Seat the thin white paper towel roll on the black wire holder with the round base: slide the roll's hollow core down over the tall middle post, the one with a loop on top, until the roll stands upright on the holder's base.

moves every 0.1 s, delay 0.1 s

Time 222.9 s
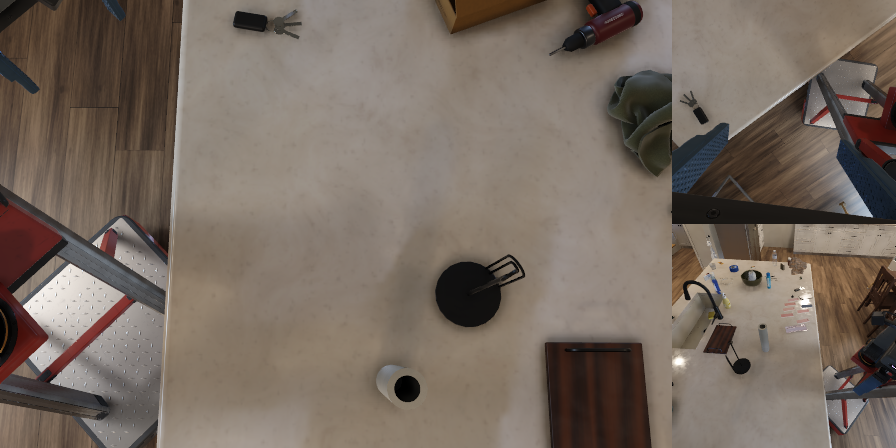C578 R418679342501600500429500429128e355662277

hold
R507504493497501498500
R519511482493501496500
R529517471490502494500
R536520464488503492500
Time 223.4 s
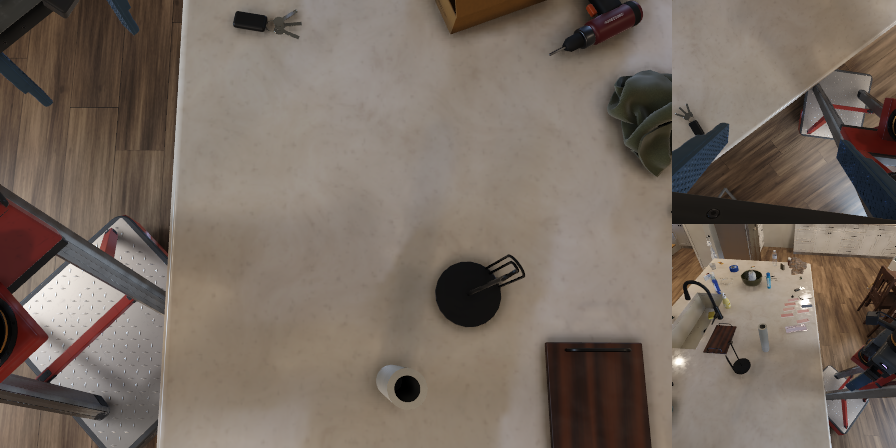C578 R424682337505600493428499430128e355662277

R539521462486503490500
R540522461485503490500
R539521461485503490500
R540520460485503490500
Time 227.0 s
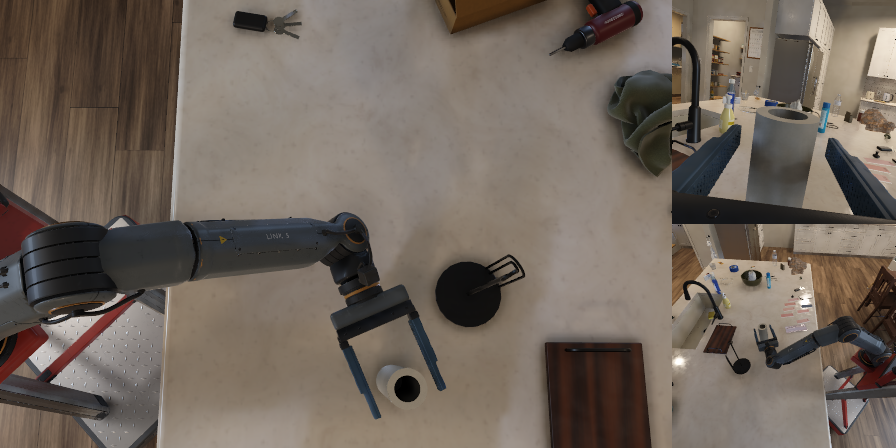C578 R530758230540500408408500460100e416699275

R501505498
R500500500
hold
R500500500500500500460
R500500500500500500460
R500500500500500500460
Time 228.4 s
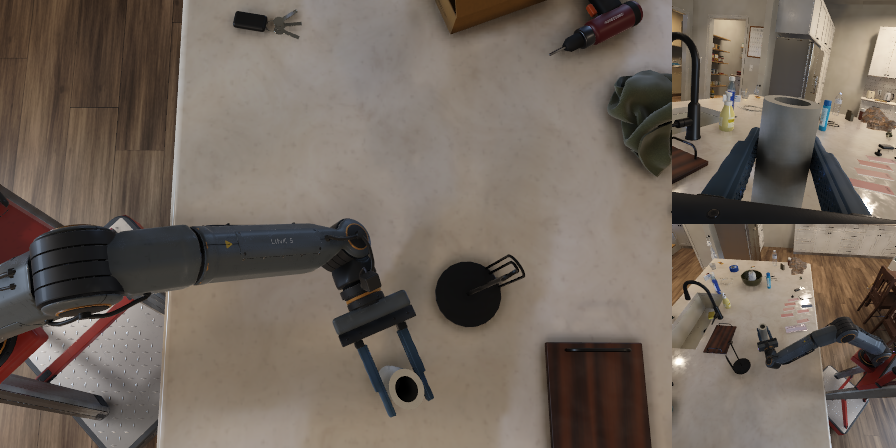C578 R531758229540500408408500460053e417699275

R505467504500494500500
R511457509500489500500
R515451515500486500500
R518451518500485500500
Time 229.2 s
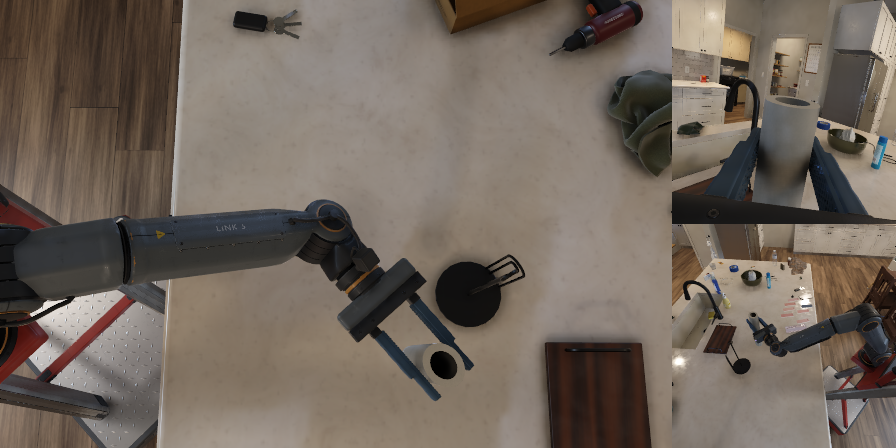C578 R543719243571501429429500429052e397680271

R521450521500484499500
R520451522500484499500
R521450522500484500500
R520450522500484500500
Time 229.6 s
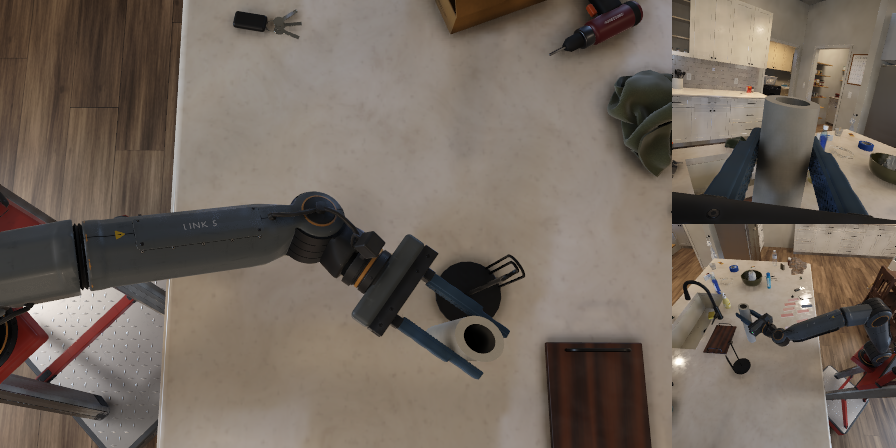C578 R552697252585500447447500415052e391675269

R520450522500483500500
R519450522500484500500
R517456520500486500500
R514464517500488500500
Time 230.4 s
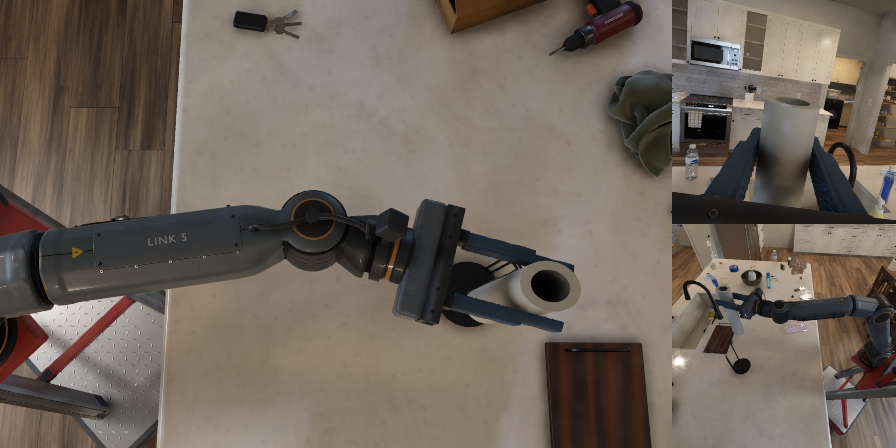C578 R562670265597500475475500403052e389673266

R502499502
R509499509
R517499518
R521499522
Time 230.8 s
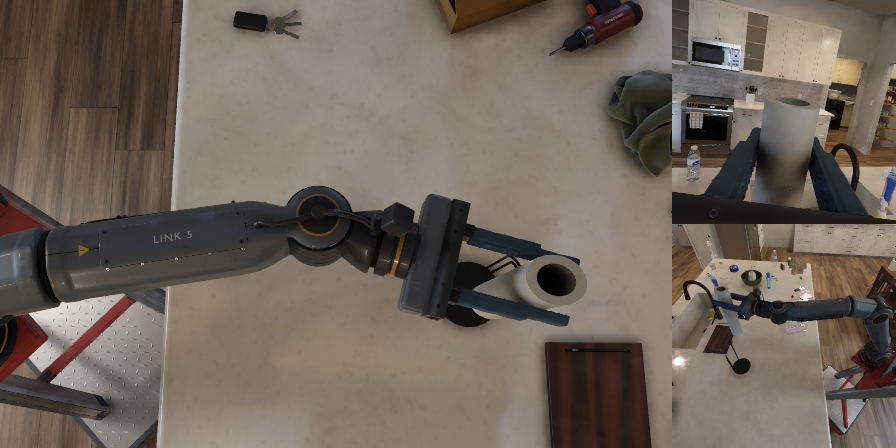C578 R566670269597500475475500403052e393676268

R519498520
R515502517
R511507512499500499500
R506511507
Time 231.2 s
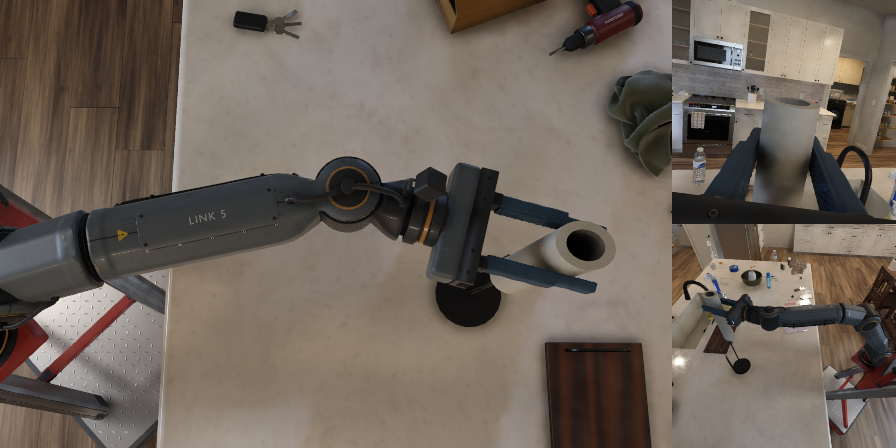C578 R573671276597500474474499403052e401683272

R503515504
R501518501
R501522500
R500527500
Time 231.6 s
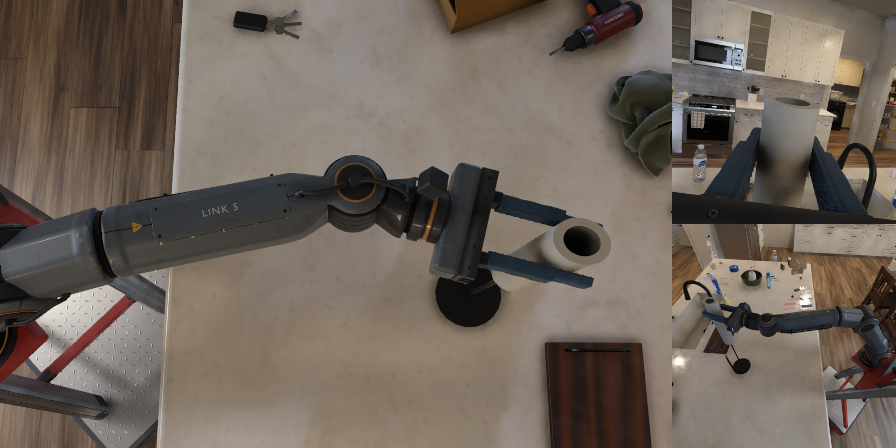C578 R574679277597499475474499403052e402683272

R499535500
R500544500
R500550499
R500553499
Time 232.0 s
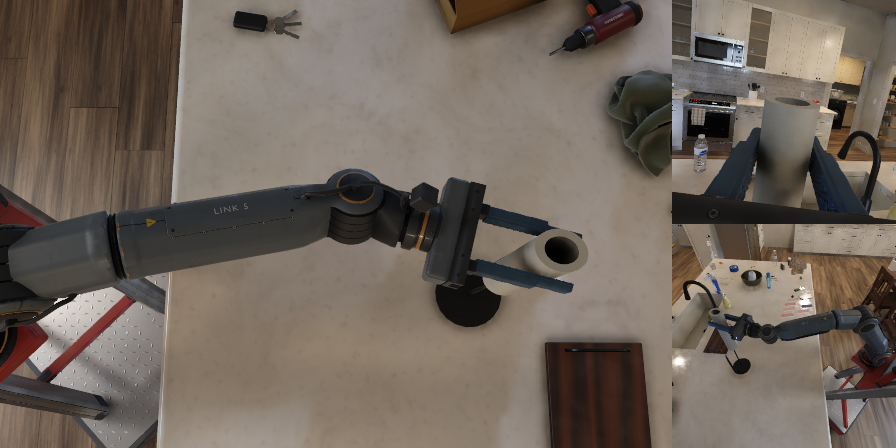C578 R574697278597499475475499403052e403684272

R499552499
R499551500500500501500
R500552500
R500552499
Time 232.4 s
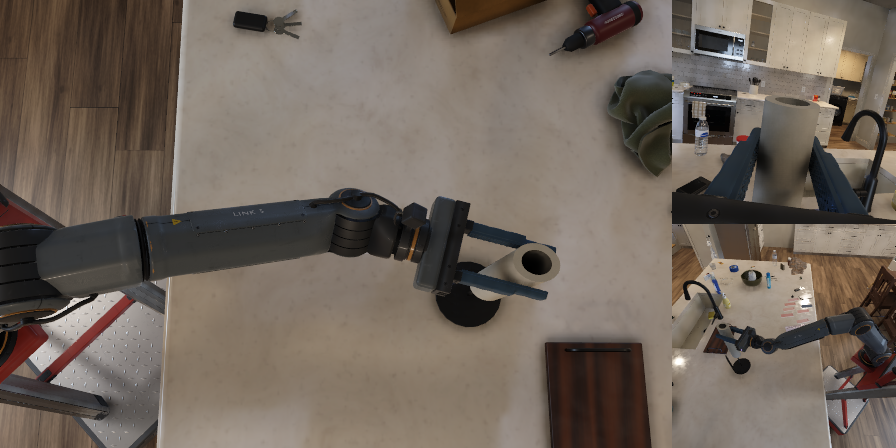C578 R574721278597500475475499403052e407688273

R500551499
R499551500
R500551500
R500543500
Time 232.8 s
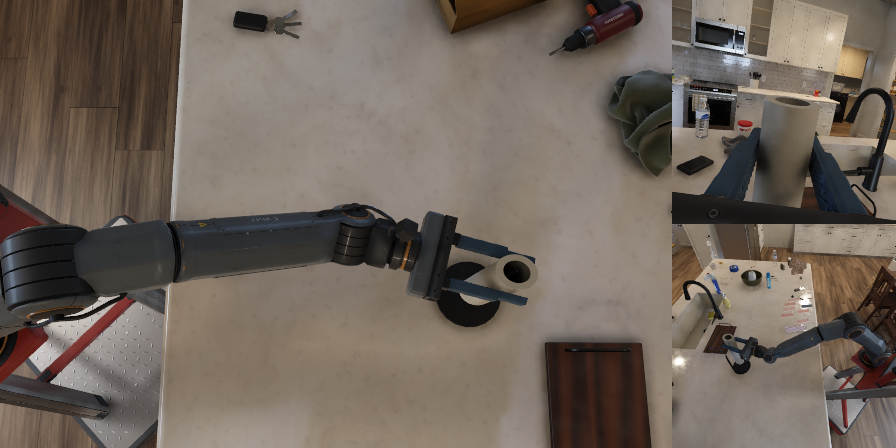C578 R574743278597500475475499403052e413695275

R500535499
R499526500
R500517500
R500507500
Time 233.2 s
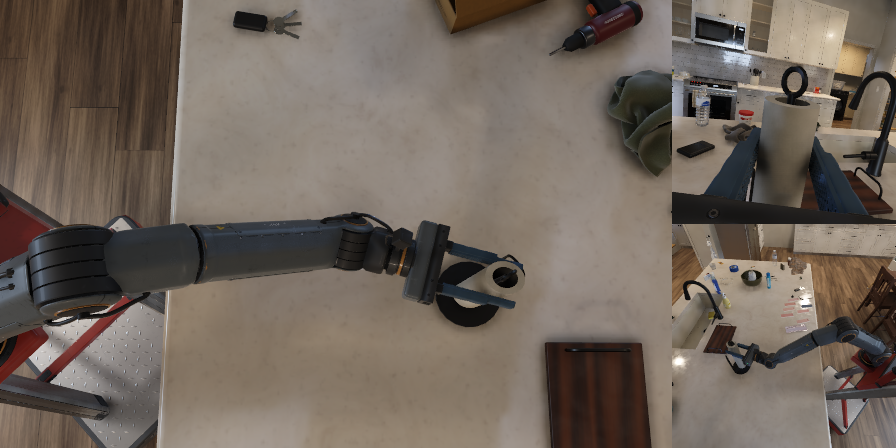C578 R574755278597500475475499403052e417700275

hold
hold
R500501500500501500540
R500501500500500500540
R500501500500500500540
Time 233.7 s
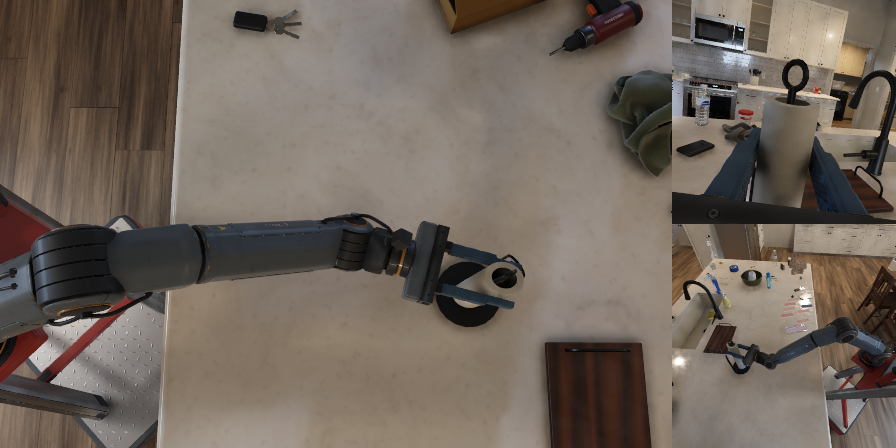C578 R574755278597499474474499403052e417700275

R499500499500500500540
R500500501500500500524
R500500500
hold
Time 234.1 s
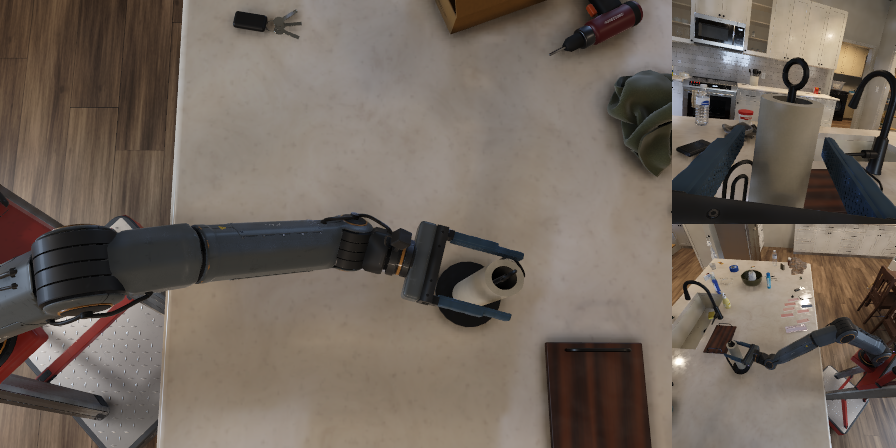C578 R574756277597500475475499403105e418700276

hold
R494496502
R483489505
R471482508
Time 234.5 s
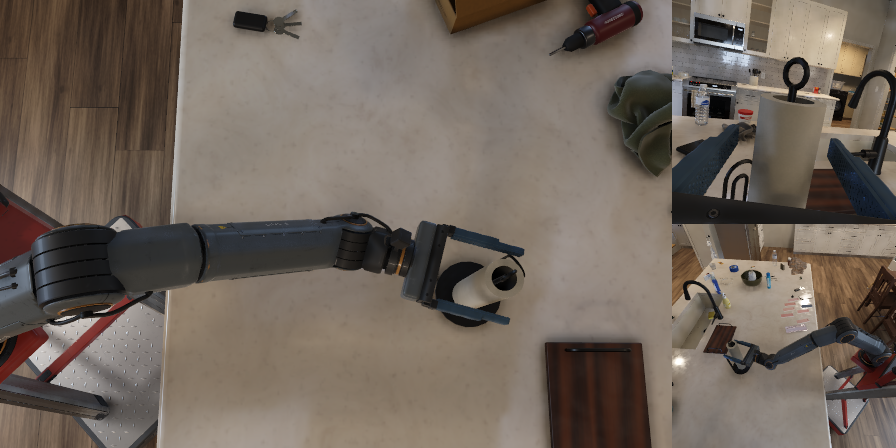C578 R572755278597500475475499403105e415697276

R464478509
R460475510
R460475511
R465478510
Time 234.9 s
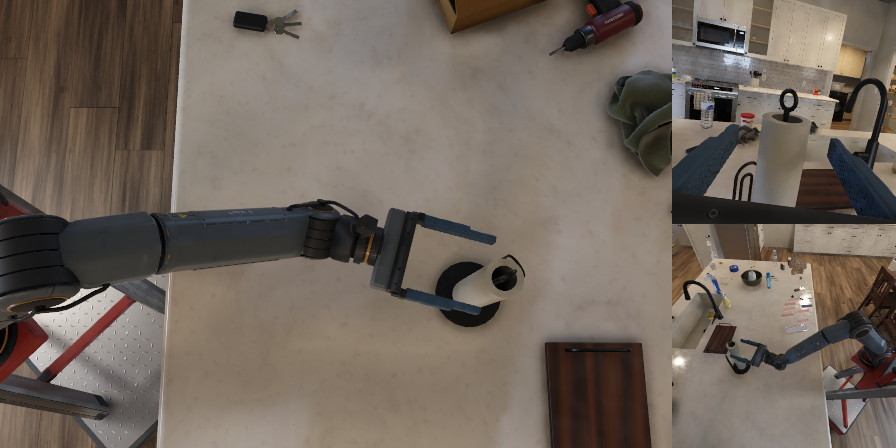C578 R556745282597499475475499403105e402684276

R471482509
R480488505
hold
R499499500
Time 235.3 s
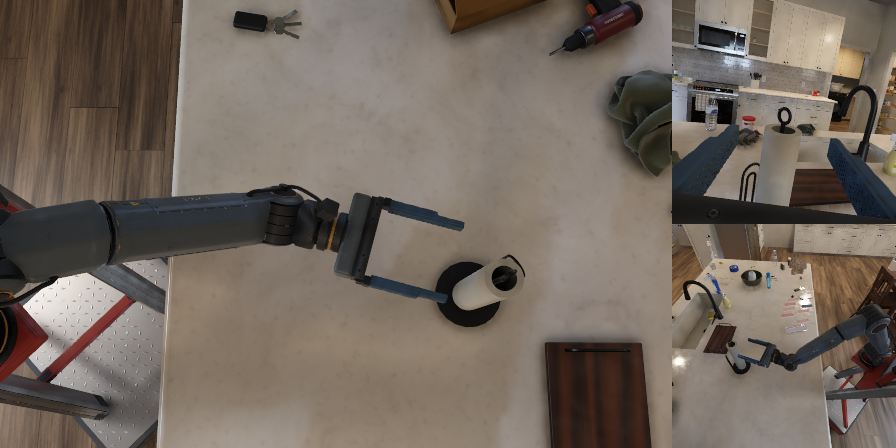C578 R545738285597499475475499403105e394678276

R500500500
hold
hold
hold
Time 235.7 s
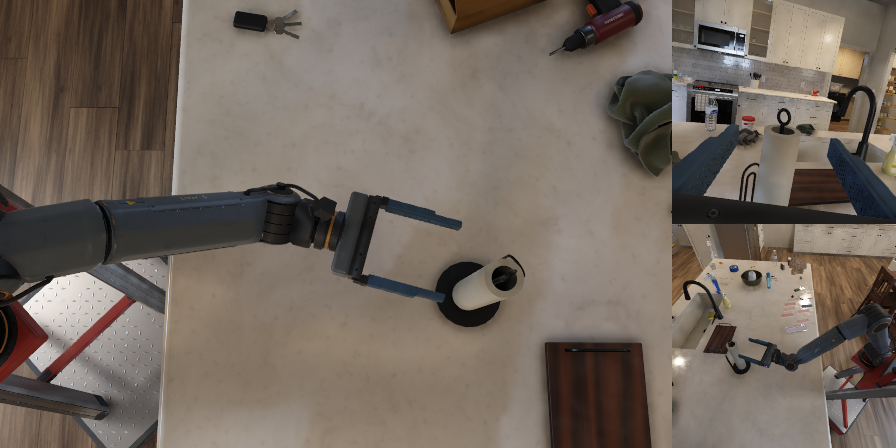C578 R545738285597500475475499403105e394678276

hold
hold
hold
hold
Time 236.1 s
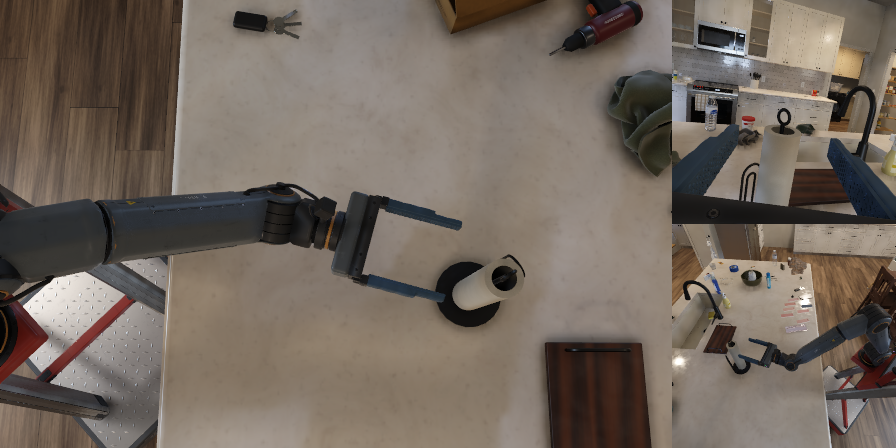C578 R545738285597500475475499403105e394678276

done
